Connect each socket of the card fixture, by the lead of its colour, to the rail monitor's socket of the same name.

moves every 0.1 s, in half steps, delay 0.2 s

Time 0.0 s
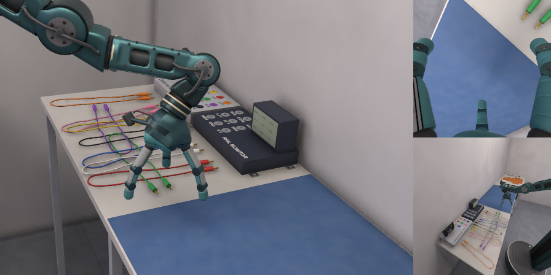C527 R487645483500600500583500555148t500416653i573542653m427542653e439569490

hold
R507500505501502494500t500506500i495497500m505497500
R519500511501506489500t500512500i490494500m510494500
R529502517502510480500t500511500i490494500m510494500
R540502524504512473500t500508500i491495500m509495500
R545500533506516467500t500506500i491495500m509495500
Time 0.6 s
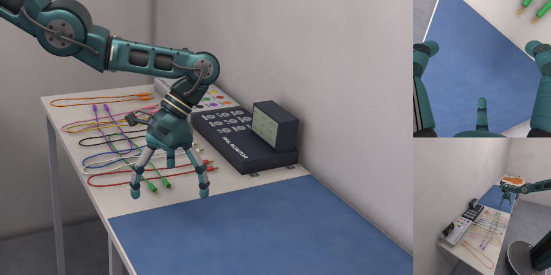C527 R491645485508600501585493552129t500427653i563537653m437537653e437571491

R547496539510522461500t500505500i491495500m509495500
R542496543511526460500t500506500i491495500m509495500
R536494545514528460500t500507500i491495500m509495500
R525494547518528462500t500508500i490494500m510494500
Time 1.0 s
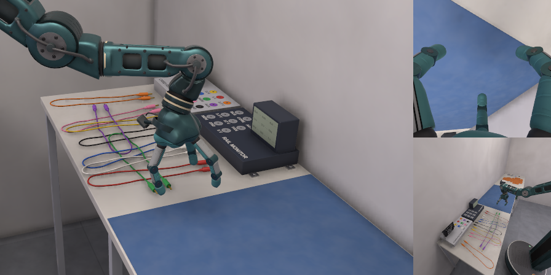C527 R500645492531595503587470540111t500433653i554531653m446531653e433576492

R514494546522530464500t500508500i490494500m510494500
R497496544525532467500t500508500i490494500m510494500
R481496543527532470500t500508500i490494500m510494500
R464496542530532473500t500508500i489494500m511494500
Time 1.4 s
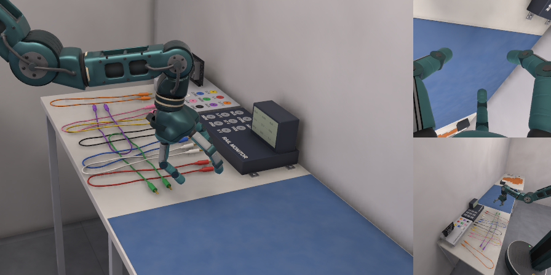C527 R506643503559580505580441511083t500445653i541524653m459524653e420590494

R450496540534532478500t500510500i489494500m511494500
R432498537536532484500t500512500i489493500m511493500
R415500532537532488500t500512500i489493500m511493500
R400502529538532493500t500513499i489494499m511494499
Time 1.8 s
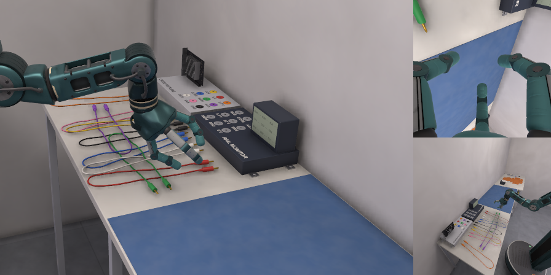C527 R495642512573568507568430476055t500457653i528516653m472516653e401601493

R386500525542532497500t500513499i494497499m506497499
R378496521541530503500t500513500i496498500m504498500
R374494516537528508500i499500500m501500500
R384492511533522509500t500509496i484491493m516491493
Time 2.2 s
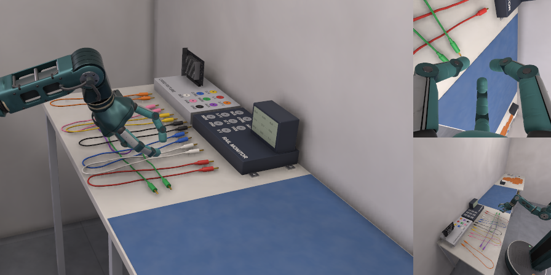C527 R475642517576565508558439446031t500472652i519511652m481511652e381607491

R398492507528518509500t500502500i499499500m501499500
R420492505520514509500t500507497i493496496m507496496
R440492505515510509500t500517493i484491489m516491489
R463494502509506505500t500499501i502501501m498501501
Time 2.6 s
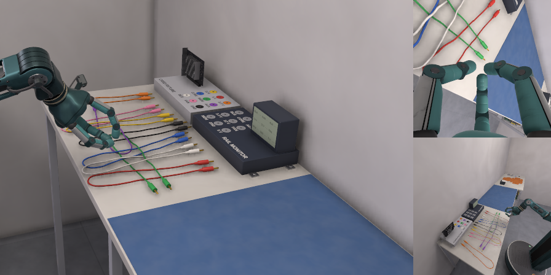C527 R451641519573568511551458425015t500480651i512507650m488507650e357608485

Rt500493504i510506505m490506505
Ri510506505m490506505
hold
R500502500
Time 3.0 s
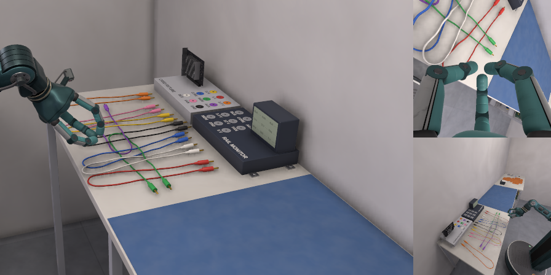C527 R444639520571569512549464421018t500481652i515508651m485508651e349607483

B500500504
B500500514
B500500528
R498500501501500502500 B500500542
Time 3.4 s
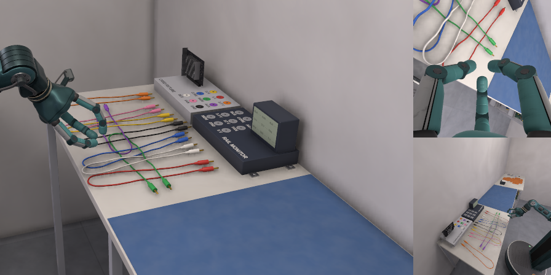C527 R444640521571569513550463422022t500481652i516510652m483510652e349607483

B500500554
R499498503 B500500563
B500500570
B500500574
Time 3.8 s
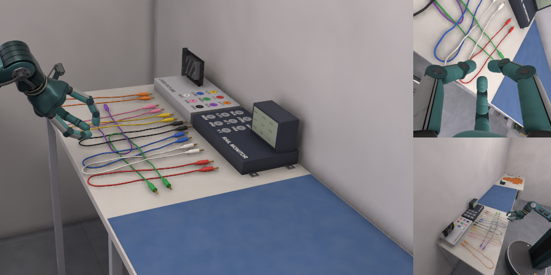C527 R436640535568570524562464430022t500480652i517510652m483510652e348607483

B500500575
B500500573
B500500569
B500500562
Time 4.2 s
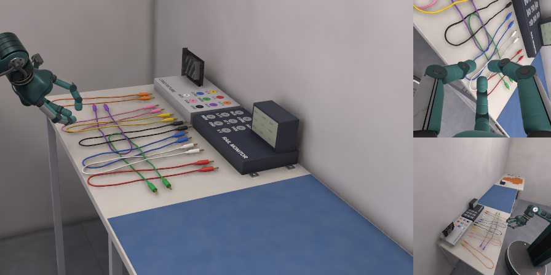C527 R422640551562570537574464443022t500480652i517510652m483510652e347607483

B500500553
B500500542
B500500529
R502500500 B500500514
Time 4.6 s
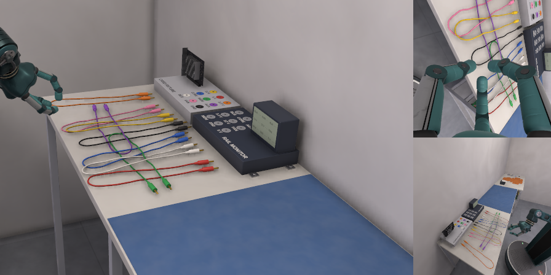C527 R408640562554570547583464457022t500480652i517510652m483510652e346607482

B504500501
R502500498 B513500491
B525500484
B537499477
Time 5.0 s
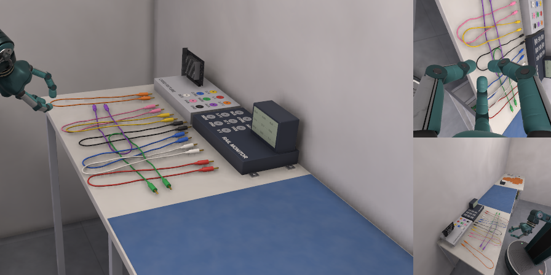C527 R406639565553569549584464460022t500480652i517510652m483510652e346607482

R505504509 B548499470
R505504507 B557498466
B562498463
B564498462
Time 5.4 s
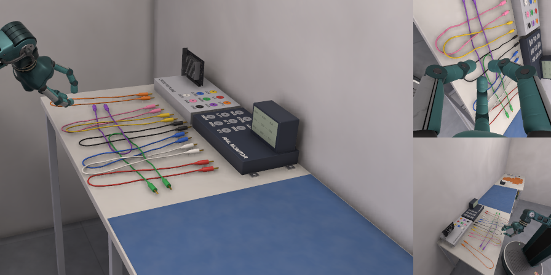C527 R419639576556569545581464454022t500480652i517510652m483510652e352607496

B564498462
B562498463
B557498466
B548498471
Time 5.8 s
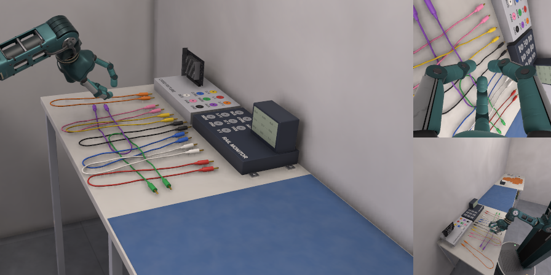C527 R443640592561570538575464445022t500480652i517510652m483510652e367607520

B538499477
B527499485
B515499492
hold
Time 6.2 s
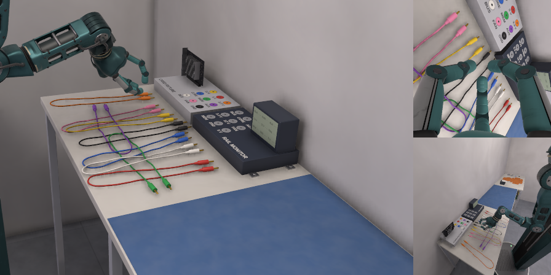C527 R461640603563570533571464439022t500480652i517510652m483510652e380607538

hold
hold
hold
hold
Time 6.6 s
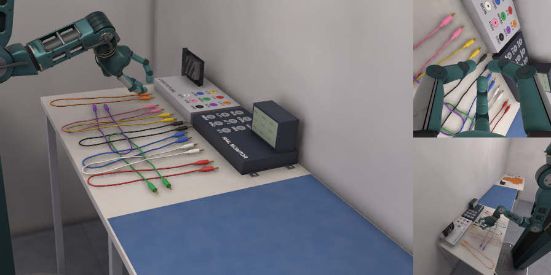C527 R462640603564570532570464438022t500480652i517510652m483510652e382607541

hold
hold
hold
B500500500 E498500
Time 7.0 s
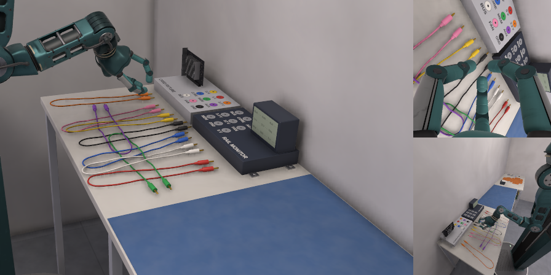C527 R463640603564570532570464438022t500480652i517510652m483510652e382607541

E481502
E452505
E419509
E396511
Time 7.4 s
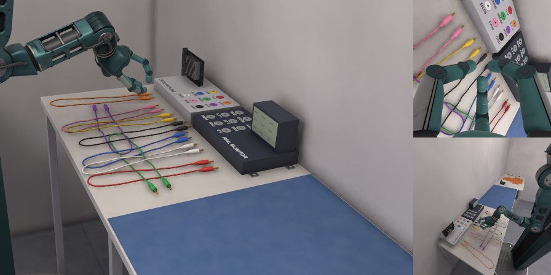C527 R462640603564570532570464438022t500480652i517510652m483510652e382607541

E391511
E407509
E439506
hold
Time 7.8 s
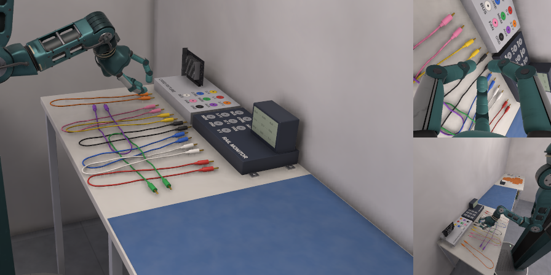C527 R462640603564570532570464438022t500480652i517510652m483510652e382607541

hold
hold
hold
hold
